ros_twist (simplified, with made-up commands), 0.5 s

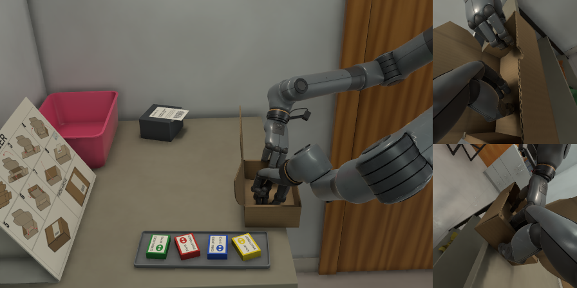R 536 -24 814, 24 20 -95, -29 95 13, 5, tips 16 38 121, 25 60 123, 6 60 122, -14 43 56. L 517 124 801, 27 16 -95, -67 74 -7, 19, tips 17 -29 124, 25 -65 125, 6 -64 125, -13 -40 67. Base. Camera 315 1142 1577, 27 -82 -50, -95 -30 -3

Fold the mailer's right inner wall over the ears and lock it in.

right_twist: {linear: {x: 0.000, y: -0.001, z: -0.029}, angular: {x: 0.00, y: 0.00, z: 0.00}}
right_gripper: {position: 0.000}
right_thumb: {thumb_x: -0.001, thumb_y: 0.000, thumb_z: 0.000}
right_index: {index_x: 0.000, index_y: -0.003, index_z: 0.000}
right_middle: {middle_x: 0.000, middle_y: 0.005, middle_z: 0.005}
right_ring: {ring_x: 0.000, ring_y: 0.000, ring_z: 0.000}
left_twist: {linear: {x: 0.000, y: 0.000, z: 0.000}, angular: {x: 0.00, y: 0.00, z: 0.00}}
left_gripper: {position: 0.019}
left_thumb: {thumb_x: 0.000, thumb_y: 0.000, thumb_z: 0.000}
left_index: {index_x: 0.000, index_y: 0.002, index_z: 0.000}
left_middle: {middle_x: 0.000, middle_y: 0.000, middle_z: 0.000}
left_ring: {ring_x: 0.000, ring_y: 0.000, ring_z: 0.000}
cmd_vel: {linear: {x: 0.000, y: 0.000}, angular: {z: 0.000}}
